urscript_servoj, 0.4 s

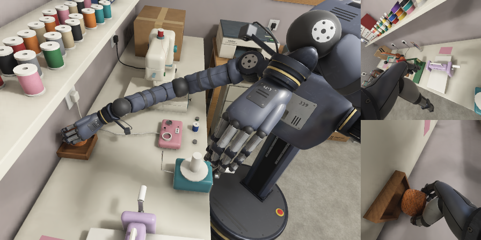R joints 43 45 -30 70 17 -39 -32, 729 -526 851, 44 -74 -50, 86 51 0, 62, tips 15 4 124, 21 82 126, 4 81 125, -13 76 122, -27 77 109. L joints 120 16 -79 77 82 -97 59, 568 30 1198, 0 0 -100, -100 0 0, 96, tips 15 12 123, 21 -106 124, 4 -106 125, -13 -107 122, -28 -104 102. Torso joints 593. Camera 848 154 1506, -53 -51 -68, -75 66 9
servoj([0.7584, 0.7833, -0.5228, 1.2144, 0.3000, -0.6794, -0.5539]) # right
rq_move(90) # right
set_thumb([0.015, 0.004, 0.124]) # right
set_index([0.021, 0.082, 0.126]) # right
set_middle([0.004, 0.081, 0.125]) # right
set_ring([-0.013, 0.076, 0.122]) # right
set_little([-0.027, 0.077, 0.109]) # right
servoj([2.1014, 0.2865, -1.3809, 1.3398, 1.4267, -1.6977, 1.0338]) # left
rq_move(0) # left
set_thumb([0.015, 0.012, 0.123]) # left
set_index([0.021, -0.106, 0.124]) # left
set_middle([0.004, -0.106, 0.125]) # left
set_ring([-0.013, -0.107, 0.122]) # left
set_little([-0.028, -0.104, 0.102]) # left
set_torso([0.593])

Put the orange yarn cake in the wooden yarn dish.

servoj([0.7378, 0.7727, -0.5194, 1.1985, 0.2777, -0.6527, -0.5403]) # right
rq_move(129) # right
set_thumb([0.015, 0.008, 0.124]) # right
set_index([0.021, 0.080, 0.126]) # right
set_middle([0.004, 0.080, 0.125]) # right
set_ring([-0.012, 0.076, 0.122]) # right
